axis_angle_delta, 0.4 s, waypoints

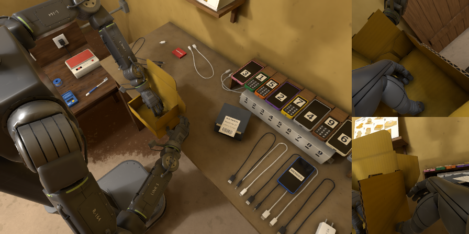R 402 -137 919, 32 81 -48, 92 -15 36, 53, tips 11 4 104, 18 70 105, 3 70 105, -11 70 102, -24 71 92. L 386 9 865, 0 0 -100, -1 100 0, 46, tips 13 -10 105, 18 -69 105, 3 -68 105, -11 -69 102, -23 -71 92. Base. Camera 167 -533 1668, 29 46 -84, 77 -64 -9

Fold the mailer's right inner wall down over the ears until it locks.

right position: -0.4 0.9 0.7; rotation: -0.35 -0.80 0.49 20.1; gripper: 3.6; thumb: 0.9 0.8 0.0; index: 0.0 0.0 0.0; middle: 0.0 0.0 0.0; ring: 0.0 0.0 0.0; little: 0.0 0.0 0.0
left position: -0.1 0.1 -1.1; rotation: -0.60 0.55 -0.58 0.4; gripper: 4.5; thumb: -0.1 -0.5 -0.1; index: 0.0 0.0 0.1; middle: 0.0 -0.7 0.1; ring: 0.0 0.0 0.0; little: 0.0 0.1 0.0
base: 0.0 0.0 0.0
